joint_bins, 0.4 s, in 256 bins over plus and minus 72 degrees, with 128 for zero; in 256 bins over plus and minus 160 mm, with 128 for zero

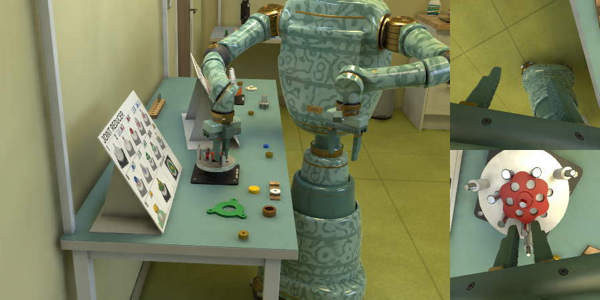R joints 77 14 -82 59 -142 105 -55, 568 -120 901, -2 -6 -100, -92 40 0, 19. L joints 87 48 -92 103 113 -99 76, 467 236 965, 0 0 -100, -17 -99 0, 66. Torso joints 368. Base. Camera 1835 729 1538, -77 -51 -37, -55 83 2

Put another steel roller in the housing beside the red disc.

130 129 128 130 129 130 128 34 128 128 128 128 128 128 128 152 128 128 128 128
